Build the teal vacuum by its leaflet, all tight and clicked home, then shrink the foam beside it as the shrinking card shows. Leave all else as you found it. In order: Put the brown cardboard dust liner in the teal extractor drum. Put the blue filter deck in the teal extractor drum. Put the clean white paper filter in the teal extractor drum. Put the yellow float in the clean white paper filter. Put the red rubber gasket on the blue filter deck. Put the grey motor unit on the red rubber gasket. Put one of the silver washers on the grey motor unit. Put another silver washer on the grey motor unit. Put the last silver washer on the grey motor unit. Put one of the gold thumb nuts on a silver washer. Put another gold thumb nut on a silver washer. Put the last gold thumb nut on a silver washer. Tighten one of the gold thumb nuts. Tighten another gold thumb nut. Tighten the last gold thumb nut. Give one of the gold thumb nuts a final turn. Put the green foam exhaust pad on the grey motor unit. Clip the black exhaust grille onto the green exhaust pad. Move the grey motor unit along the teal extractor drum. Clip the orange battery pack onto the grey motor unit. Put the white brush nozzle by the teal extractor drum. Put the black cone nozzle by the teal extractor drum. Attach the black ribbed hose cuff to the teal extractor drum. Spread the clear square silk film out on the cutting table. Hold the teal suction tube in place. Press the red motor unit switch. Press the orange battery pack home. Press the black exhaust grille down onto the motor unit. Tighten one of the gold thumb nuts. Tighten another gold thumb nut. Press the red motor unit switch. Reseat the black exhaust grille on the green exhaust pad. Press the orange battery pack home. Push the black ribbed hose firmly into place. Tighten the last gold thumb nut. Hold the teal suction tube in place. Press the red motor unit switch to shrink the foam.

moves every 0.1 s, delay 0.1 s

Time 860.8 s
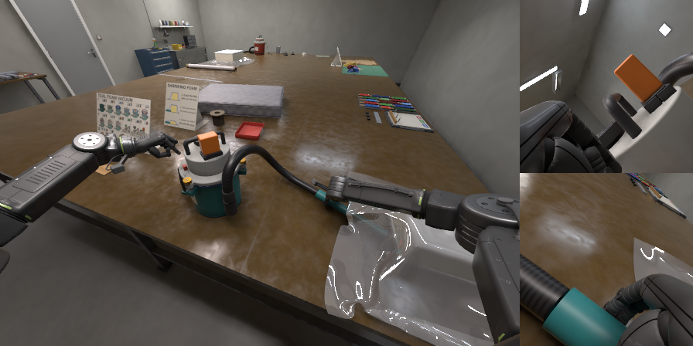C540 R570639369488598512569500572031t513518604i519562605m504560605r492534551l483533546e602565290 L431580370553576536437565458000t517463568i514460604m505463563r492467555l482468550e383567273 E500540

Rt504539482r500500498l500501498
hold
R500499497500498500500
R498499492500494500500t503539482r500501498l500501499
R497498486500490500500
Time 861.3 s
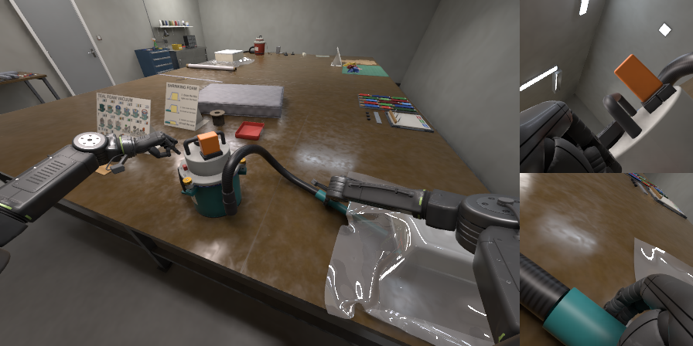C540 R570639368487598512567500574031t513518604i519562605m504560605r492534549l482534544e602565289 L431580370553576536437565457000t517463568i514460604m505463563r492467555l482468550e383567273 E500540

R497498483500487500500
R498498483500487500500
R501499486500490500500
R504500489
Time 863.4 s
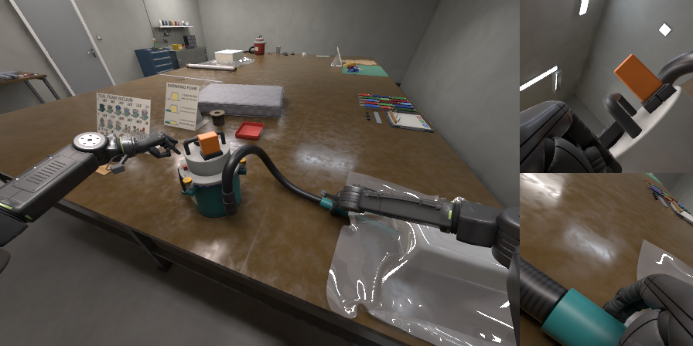C540 R573639360486599510555500584031t512518604i520562605m506561605r492536547l482535543e610564282 L431580370553576536437565457000t517463568i514460604m505463563r492467555l482468550e383567273 E500540

hold
hold
L501510499
L501520498
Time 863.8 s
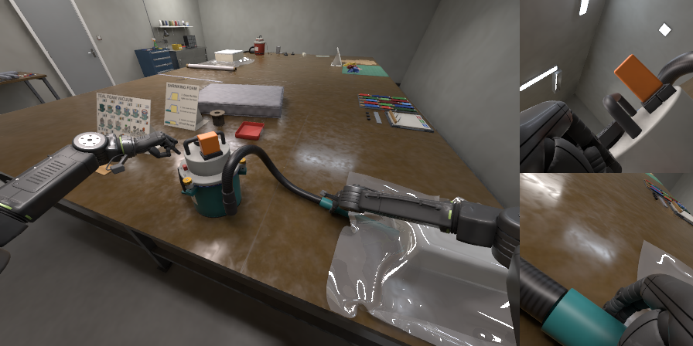C540 R573639360486599510555500584031t512518604i520562605m506561605r492536547l482535543e610564282 L431580370553576536437565458000t517463568i514460604m505463563r492467555l482468550e383567273 E500540

L501526498499501500500e505515502
L501526497e505516501
L502520495
L504514492
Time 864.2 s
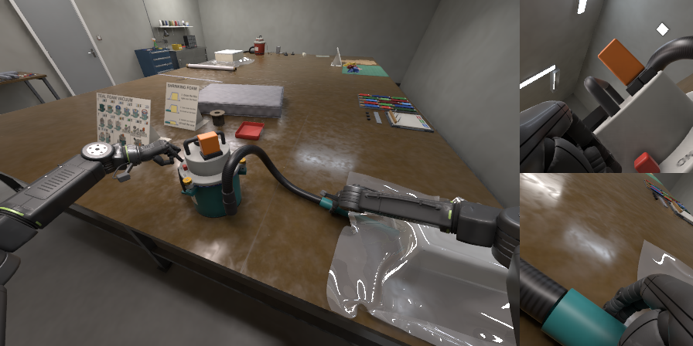C540 R573639360486599510555500584031t512518604i520562605m506561605r492536547l482535543e610564282 L431588370554577535436564457000t517463568i514460604m505463563r492467555l482468550e384571273 E500540

L506507490
L507502489
L506500490
L507500489
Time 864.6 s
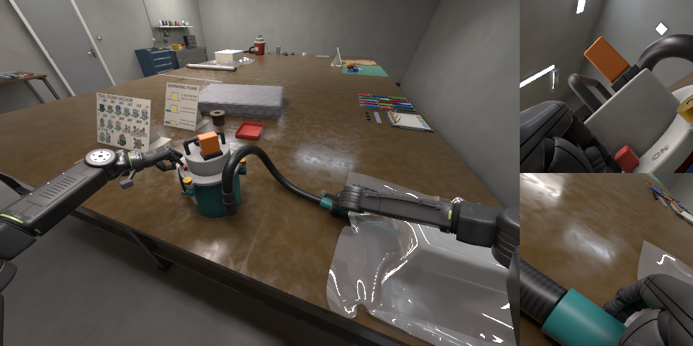C540 R573639360486599510555500584031t512518604i520562605m506561605r492536547l482535543e610564282 L433591367554577535436564457000t517463568i514460605m505463563r492467555l482468550e383573271 E500540

L507499489
L507499489
hold
hold
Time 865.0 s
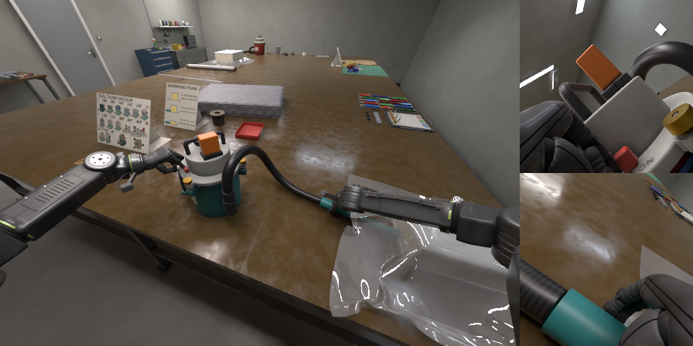C540 R573639360486599510555500584031t512518604i520562605m506561605r492536547l482535543e610564282 L435591364553577535436564457000t517463568i514459605m505463563r492467555l482468550e381573268 E500540

Li500501500
L503499496
hold
hold
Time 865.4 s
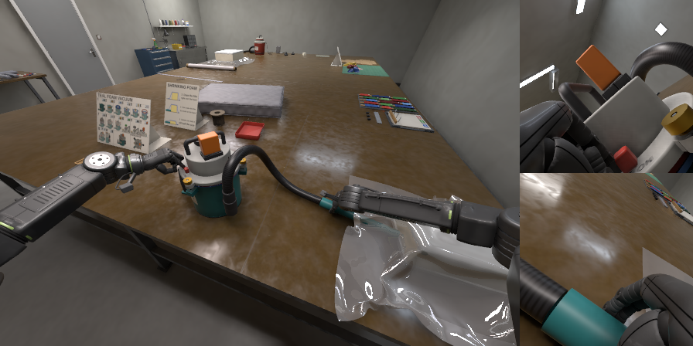C540 R573639359486599510555500584031t512518604i519562605m506561605r492536547l482535543e611564281 L435591364554577535436564457000t517463568i514459605m505463563r492467555l482468550e381573267 E500540

hold
L500497502
L497494506i500502499
L495486509
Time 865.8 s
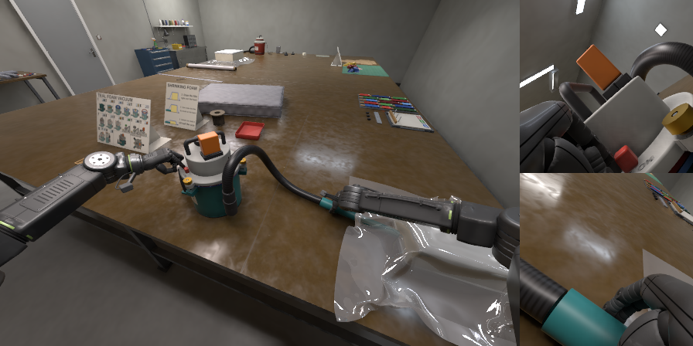C540 R573639360486599510555500584031t512518604i519562605m506561605r492536547l482535543e610564282 L435591365554577535436564458000t517463568i514460604m505463563r492467555l482468550e382573269 E500540

L494478510
L493473509
L494471507i500501500
L496479504
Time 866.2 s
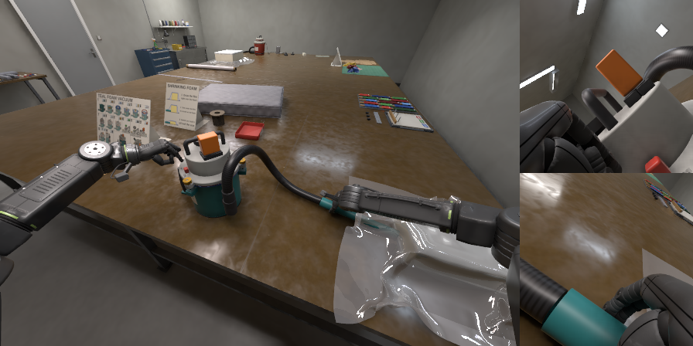C540 R573639360486599510555500584031t512518604i519562605m506561605r492536547l482535543e610564282 L433584368554577535436564458000t517463568i515461604m505463563r492467555l482468550e383571271 E500540

L499488501i500499500
hold
hold
L500499499
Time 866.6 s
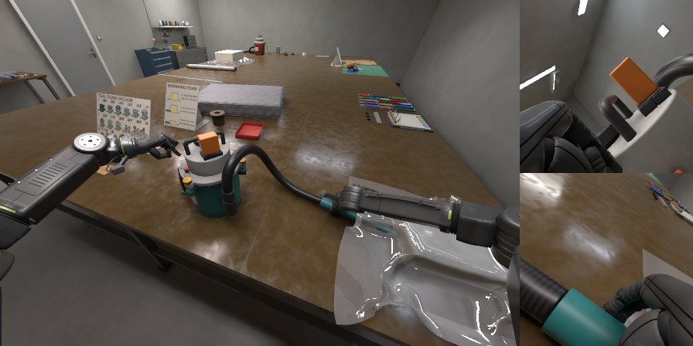C540 R572639360486599510555500584031t512518604i519562605m506561605r492536547l482535543e610564282 L432580369554577535436564458000t517463568i515462604m505463563r492467555l482468550e383570273 E500540

Li500499501
hold
hold
Rt505539482i499479494r500501500 L500500499i499498501
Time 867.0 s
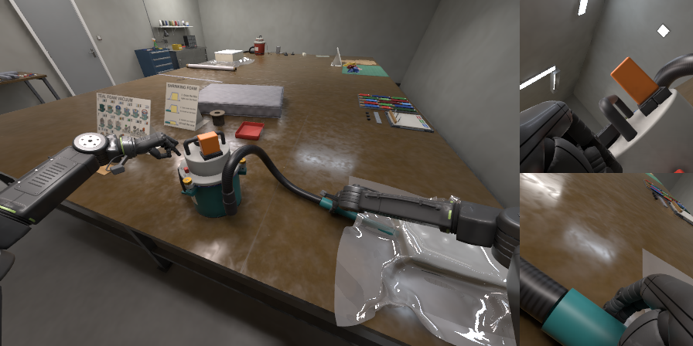C540 R573639360486599510555500584031t512518604i519562605m506561605r492536547l482535543e610564282 L432580369554577535436564458000t517463568i515461604m505463563r492467555l482468550e383570273 E500540

L499500499
hold
hold
hold
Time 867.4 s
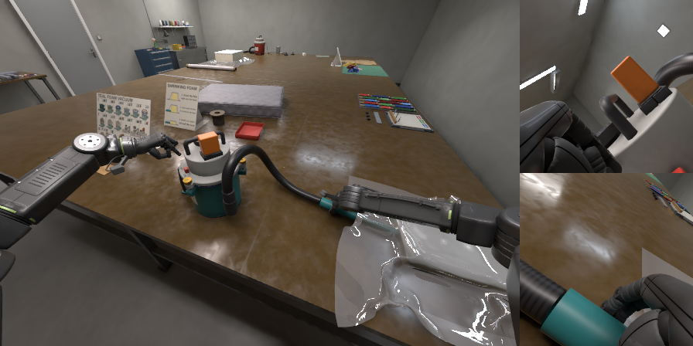C540 R573639360486599510555500584031t513518604i522561605m506561605r492536547l482535543e610564282 L432580369554577535436564457000t517463568i514460605m505463563r492467555l482468550e383570273 E500540

hold
hold
hold
hold
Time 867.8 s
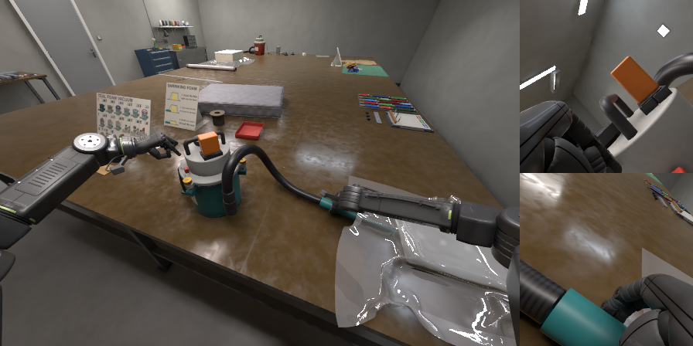C540 R572639360486599510555500584031t513518604i522561605m507561605r492536547l482535543e610564282 L432580369554577535436564457000t517463568i514460604m505463563r492467555l482468550e383570273 E500540

hold
hold
hold
Rt506539482i496480494m498479491
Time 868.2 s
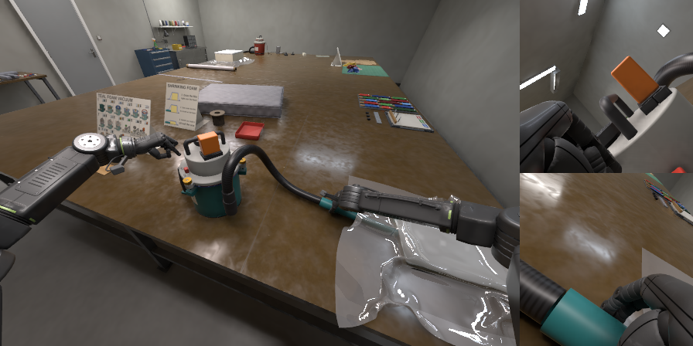C540 R572639360486599510555500584031t513518604i522561605m507561605r492536547l482535543e610564282 L432580369554577535436564457000t517463568i514460604m505463563r492467555l482468550e383570273 E500540

hold
hold
hold
hold
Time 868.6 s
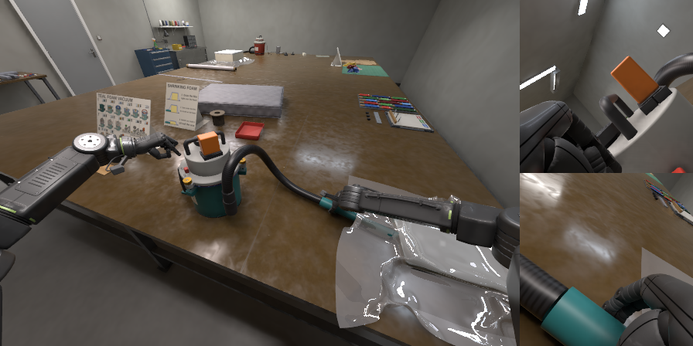C540 R573639360486599510555500584031t514518604i520562605m506560605r492536547l482535543e610564282 L432580369554577535436564457000t517463568i514460604m505463563r492467555l482468550e383570273 E500540

hold
hold
hold
hold
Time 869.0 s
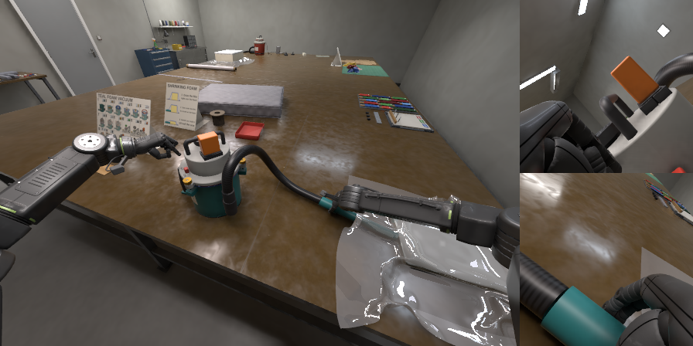C540 R573639360486599510555500584031t515517605i520562605m506560605r492536547l482535543e610564282 L432580369554577535436564457000t517463568i514460604m505463563r492467555l482468550e383570273 E500540

hold
hold
hold
hold
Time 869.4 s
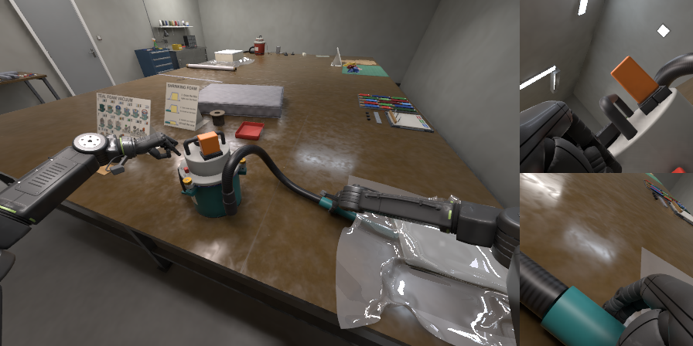C540 R573639360486599510555500584031t515517605i520562605m506560605r492536547l482535543e610564282 L432580369554577535436564457000t517463568i514460604m505463563r492467555l482468550e383570273 E500540

Rt502539482m498480492
hold
hold
hold
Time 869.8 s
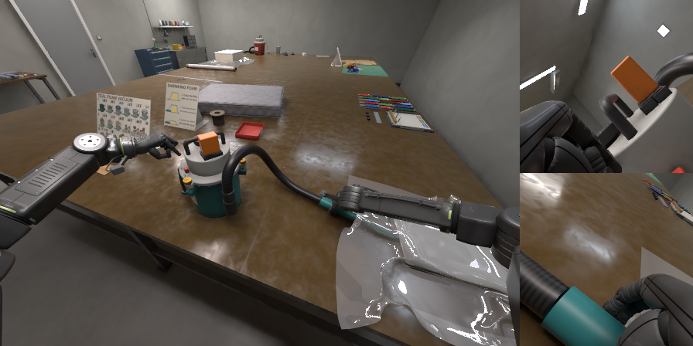C540 R573639360486599510555500584031t515517605i520562605m505560605r492536547l482535543e610564282 L432580369554577535436564457000t517463568i514460604m505463563r492467555l482468550e383570273 E500540

hold
hold
Rt500522494i499489498m500490497 L499492494
Rt500501500i500499500m500499500 L497484489
